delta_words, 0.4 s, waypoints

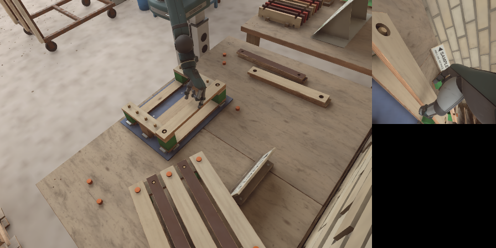R -59 752 735, -33 89 -32, 66 -2 -75, 45, tips 15 6 125, 15 88 126, 7 43 74. Base. Camera 1738, -9 77 63, 99 12 0

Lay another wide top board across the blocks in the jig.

R right 11 up 21 away 37 tipnear 2 ccw 6 tipleft 4 open 1t500499500i500501500m500500501 B500500500
